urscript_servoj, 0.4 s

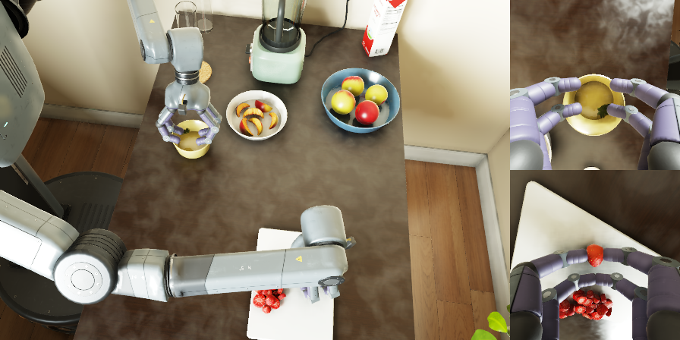R joints 63 17 -41 41 -140 93 -110, 800 -203 12, 2 -4 -100, 50 -86 5, 17, tips 22 -18 155, 22 19 155, -22 7 156, -22 -7 157. L joints 48 73 -65 140 80 -68 65, 454 124 55, 2 -38 -93, -100 -5 0, 40, tips 22 30 156, 22 -30 156, -22 -30 156, -22 29 156. Torso joints 549. Camera 688 -554 1068, -4 51 -86, 99 12 2
servoj([1.1021, 0.2966, -0.7073, 0.7157, -2.4377, 1.6187, -1.9129]) # right
rq_move(226) # right
set_thumb([0.022, -0.018, 0.155]) # right
set_index([0.022, 0.019, 0.155]) # right
set_middle([-0.022, 0.007, 0.156]) # right
set_ring([-0.022, -0.007, 0.157]) # right
servoj([0.8379, 1.2720, -1.1348, 2.4349, 1.3941, -1.1924, 1.1328]) # left
rq_move(187) # left
set_thumb([0.022, 0.030, 0.156]) # left
set_index([0.022, -0.030, 0.156]) # left
set_middle([-0.022, -0.030, 0.156]) # left
set_ring([-0.022, 0.029, 0.156]) # left
set_torso([0.549])

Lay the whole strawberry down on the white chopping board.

servoj([1.1024, 0.2956, -0.7076, 0.7118, -2.4381, 1.6191, -1.9146]) # right
rq_move(251) # right
set_thumb([0.022, -0.008, 0.150]) # right
set_index([0.026, 0.003, 0.147]) # right
set_middle([-0.022, -0.010, 0.145]) # right
set_ring([-0.022, 0.010, 0.146]) # right
servoj([0.8973, 1.1526, -1.1255, 2.3143, 1.4816, -1.3338, 0.8827]) # left
rq_move(180) # left
set_thumb([0.022, 0.032, 0.156]) # left
set_index([0.022, -0.032, 0.156]) # left
set_middle([-0.022, -0.032, 0.156]) # left
set_ring([-0.022, 0.032, 0.156]) # left
